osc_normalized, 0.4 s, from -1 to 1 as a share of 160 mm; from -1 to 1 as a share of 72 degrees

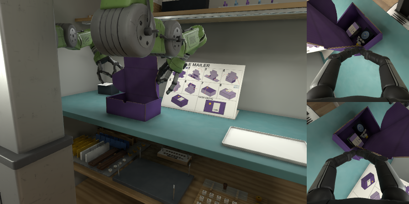R 524 -49 183, 5 60 -80, 63 60 49, 0, tips 17 -11 146, 18 3 143, -18 66 147, -18 -66 147. L 531 258 186, 4 -60 -80, -71 55 -45, 0, tips 15 11 147, 18 -3 144, -18 -66 147, -18 66 147. Base. Camera -310 -454 320, 85 46 -25, 48 -88 3

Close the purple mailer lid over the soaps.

[-0.078, 0.116, -0.072, -0.002, -0.061, 0.050, 0.98, 0.006, 0.000, 0.002, 0.000, 0.023, 0.020, 0.000, 0.000, 0.000, 0.000, 0.000, 0.000, -0.051, -0.150, -0.032, 0.008, -0.101, -0.123, 1.00, 0.009, -0.001, 0.000, 0.000, -0.028, 0.005, 0.000, 0.000, 0.000, 0.000, 0.000, 0.000, 0.000, 0.000, 0.000]
